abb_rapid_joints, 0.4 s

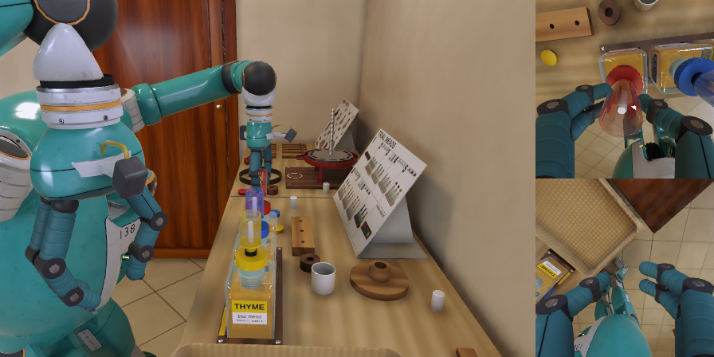R joints 73 121 -38 116 122 -100 155, 303 -430 337, 1 -1 -100, -64 -77 0, 32, tips 0 -25 145, 12 24 146, -12 24 146. L joints 108 55 -71 110 -75 93 -20, 414 90 240, 0 1 -100, -16 -99 -1, 28, tips 0 22 144, 12 -23 146, -12 -24 146. Torso joints 460. Base. Camera 461 -728 544, -3 94 -34, 100 3 0
T_ROB_R: MoveAbsJ [72.9,121.4,-37.9,115.9,122.0,-99.8,155.2], vmax, fine, tool0;
T_ROB_R: g_MoveTo 31.7;
T_ROB_R: Set_thumb [0.0,-24.7,145.1];
T_ROB_R: Set_index [11.5,24.1,146.3];
T_ROB_R: Set_middle [-11.5,24.0,146.5];
T_ROB_L: MoveAbsJ [108.4,55.1,-71.1,109.8,-74.9,93.1,-20.1], vmax, fine, tool0;
T_ROB_L: g_MoveTo 27.9;
T_ROB_L: Set_thumb [0.0,21.8,144.2];
T_ROB_L: Set_index [11.5,-22.7,146.0];
T_ROB_L: Set_middle [-11.5,-23.6,146.2];
Set_torso [459.8];
Set_base [0.0,0.0,0.0];

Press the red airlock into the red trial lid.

T_ROB_R: MoveAbsJ [72.9,121.1,-37.7,115.8,121.9,-100.0,155.4], vmax, fine, tool0;
T_ROB_R: g_MoveTo 31.8;
T_ROB_R: Set_thumb [0.0,-24.1,145.0];
T_ROB_R: Set_index [11.5,24.2,146.2];
T_ROB_R: Set_middle [-11.5,23.6,146.5];
T_ROB_L: MoveAbsJ [107.4,54.9,-71.6,110.2,-76.1,92.3,-19.9], vmax, fine, tool0;
T_ROB_L: g_MoveTo 12.9;
T_ROB_L: Set_thumb [0.0,-6.4,130.0];
T_ROB_L: Set_index [11.5,2.2,136.1];
T_ROB_L: Set_middle [-11.5,2.3,136.2];
